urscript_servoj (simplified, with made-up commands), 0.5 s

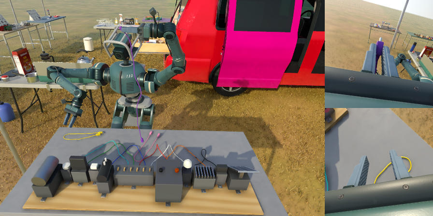R joints 108 49 -113 123 -126 78 98, 500 -219 135, 61 -19 -77, -29 -96 0, 42. L joints 142 42 -93 51 -8 73 -38, 443 197 726, 23 -97 1, -97 -23 0, 12. Torso joints 310. Base. Camera 1337 607 894, -83 -20 -52, -25 97 2
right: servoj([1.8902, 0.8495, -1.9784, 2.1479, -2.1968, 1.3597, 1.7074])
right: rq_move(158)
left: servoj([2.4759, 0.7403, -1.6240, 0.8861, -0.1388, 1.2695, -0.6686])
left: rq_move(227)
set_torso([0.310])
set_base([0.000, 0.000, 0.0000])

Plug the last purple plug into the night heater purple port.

right: servoj([1.8871, 0.8534, -1.9805, 2.1493, -2.2010, 1.3608, 1.7104])
left: servoj([2.4836, 0.7377, -1.6247, 0.8812, -0.1459, 1.2581, -0.6582])
left: rq_move(255)
set_base([0.000, 0.000, -0.0002])
